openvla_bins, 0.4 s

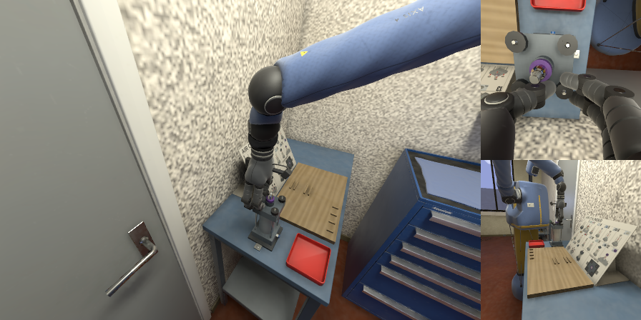R 61 134 568, 2 83 56, -54 48 -69, 11, tips 0 -18 175, 15 8 175, -15 23 179. Base. Camera 619, -1 -83 -55

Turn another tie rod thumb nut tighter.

128 128 129 127 128 128 62 128 119 129 128 145 131 128 129 127 128 128 128
